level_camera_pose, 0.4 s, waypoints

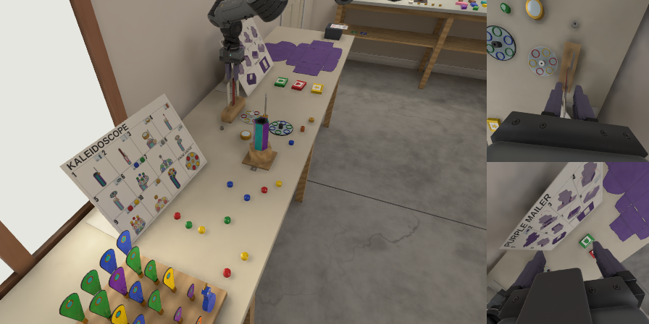R 80 407 1536, -11 98 15, 84 1 55, 94. L -51 591 1212, 0 100 0, -92 0 38, 24. Base. Camera 778, 0 67 74, 100 1 0
R520602634489598515584501555094 L487648553500600500408500538024 B500500500

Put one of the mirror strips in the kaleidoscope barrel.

L487648553500600500408500538000
